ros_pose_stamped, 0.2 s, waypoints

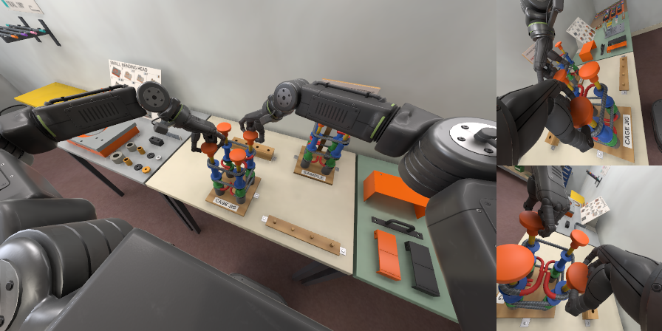R 505 188 276, -15 7 -99, 39 92 1, 29, tips 13 11 91, 13 68 91, 5 38 54, -9 36 48, -18 35 44. L 406 283 273, -10 -13 -99, -64 77 -3, 31, tips 13 -9 92, 13 -67 92, 6 -38 53, -8 -35 48, -18 -34 44. Base. Camera 115 28 644, 58 25 -77, 40 -92 0
right_pose: {position: {x: 0.5054, y: 0.1885, z: 0.2756}, orientation: {x: -0.196, y: -0.977, z: -0.020, w: 0.083}}
right_gripper: {position: 0.0289}
right_thumb: {thumb_x: 0.0126, thumb_y: 0.0114, thumb_z: 0.0906}
right_index: {index_x: 0.0130, index_y: 0.0682, index_z: 0.0908}
right_middle: {middle_x: 0.0053, middle_y: 0.0376, middle_z: 0.0543}
right_ring: {ring_x: -0.0086, ring_y: 0.0356, ring_z: 0.0482}
right_little: {little_x: -0.0182, little_y: 0.0346, little_z: 0.0436}
left_pose: {position: {x: 0.4057, y: 0.2828, z: 0.2734}, orientation: {x: 0.336, y: -0.938, z: 0.044, w: 0.072}}
left_gripper: {position: 0.0307}
left_thumb: {thumb_x: 0.0127, thumb_y: -0.0093, thumb_z: 0.0916}
left_index: {index_x: 0.0133, index_y: -0.0673, index_z: 0.0917}
left_middle: {middle_x: 0.0056, middle_y: -0.0380, middle_z: 0.0527}
left_ring: {ring_x: -0.0085, ring_y: -0.0353, ring_z: 0.0484}
left_little: {little_x: -0.0185, little_y: -0.0342, little_z: 0.0436}
base: {forward: 0.0000, left: 0.0000, turn_left: 0.000}

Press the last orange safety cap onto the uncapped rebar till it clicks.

right_pose: {position: {x: 0.5052, y: 0.1887, z: 0.2584}, orientation: {x: -0.196, y: -0.976, z: -0.008, w: 0.092}}
right_gripper: {position: 0.0283}
right_thumb: {thumb_x: 0.0121, thumb_y: 0.0109, thumb_z: 0.0906}
right_index: {index_x: 0.0130, index_y: 0.0683, index_z: 0.0908}
right_middle: {middle_x: 0.0054, middle_y: 0.0374, middle_z: 0.0544}
right_ring: {ring_x: -0.0089, ring_y: 0.0350, ring_z: 0.0490}
right_little: {little_x: -0.0174, little_y: 0.0336, little_z: 0.0443}
left_pose: {position: {x: 0.4045, y: 0.2844, z: 0.2577}, orientation: {x: 0.335, y: -0.938, z: 0.036, w: 0.085}}
left_gripper: {position: 0.0306}
left_thumb: {thumb_x: 0.0132, thumb_y: -0.0088, thumb_z: 0.0919}
left_index: {index_x: 0.0136, index_y: -0.0677, index_z: 0.0917}
left_middle: {middle_x: 0.0056, middle_y: -0.0380, middle_z: 0.0536}
left_ring: {ring_x: -0.0086, ring_y: -0.0345, ring_z: 0.0492}
left_little: {little_x: -0.0180, little_y: -0.0343, little_z: 0.0444}
base: {forward: 0.0000, left: 0.0003, turn_left: 0.000}
